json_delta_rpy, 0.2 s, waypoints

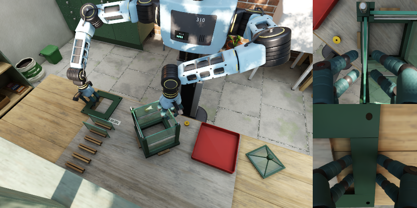R 415 -495 16, 0 0 -100, -4 -100 0, 32, tips 18 -25 130, 19 24 130, -19 24 131, -19 -25 131. L 447 6 179, 0 0 -100, 68 -73 0, 20, tips 19 18 131, 19 -18 131, -19 -17 131, -19 17 131. Camera 846 125 810, -54 -25 -80, -35 93 -5

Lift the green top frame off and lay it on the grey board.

{"right": {"position": {"x": 0.1, "y": 0.2, "z": 3.5}, "rotation": {"roll": 0.1, "pitch": 0.0, "yaw": 0.0}, "grip": 0.32, "thumb": {"thumb_x": 0.0, "thumb_y": -3.0, "thumb_z": 0.0}, "index": {"index_x": 0.0, "index_y": 3.0, "index_z": 0.0}, "middle": {"middle_x": 0.0, "middle_y": 3.0, "middle_z": 0.0}, "ring": {"ring_x": 0.0, "ring_y": -3.1, "ring_z": 0.0}}, "left": {"position": {"x": 0.0, "y": 0.1, "z": 0.0}, "grip": 0.12, "thumb": {"thumb_x": 0.0, "thumb_y": -4.0, "thumb_z": 0.0}, "index": {"index_x": 0.0, "index_y": 4.0, "index_z": 0.0}, "middle": {"middle_x": 0.0, "middle_y": 4.8, "middle_z": 0.0}, "ring": {"ring_x": 0.0, "ring_y": -5.0, "ring_z": 0.0}}}
